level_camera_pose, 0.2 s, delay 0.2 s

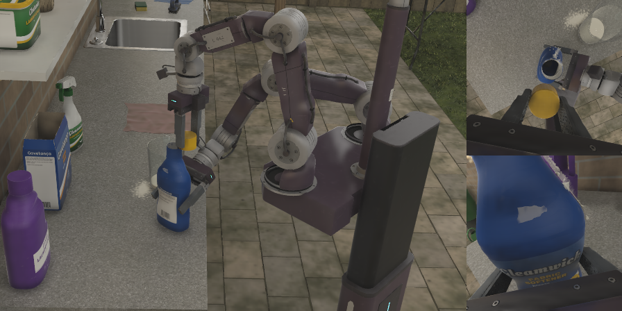R -123 1007 1531, -58 47 -67, -76 0 65, 99. L -74 791 1510, 0 100 0, 61 0 79, 49. Camera 1095, 3 48 87, 100 -6 0
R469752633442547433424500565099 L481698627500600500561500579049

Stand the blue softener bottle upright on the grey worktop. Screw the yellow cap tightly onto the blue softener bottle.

R469752633443547433424500565090 L479698629500600500562500579039
